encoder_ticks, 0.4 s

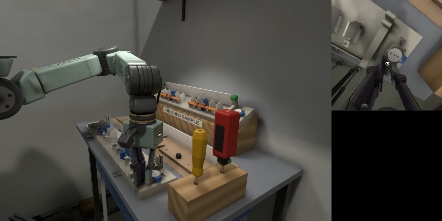R joints -14 105 90 121 77 83 46, 505 -304 45, 0 0 -100, 47 -88 0, 13. Torso joints 618. Base. Camera 276 -690 339, 59 76 -26, 79 -61 1
1889,3246,3068,3423,2919,2987,2572,13,618,0,0,2048

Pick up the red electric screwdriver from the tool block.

1888,3291,2983,3371,2837,3051,2623,53,618,0,0,2048
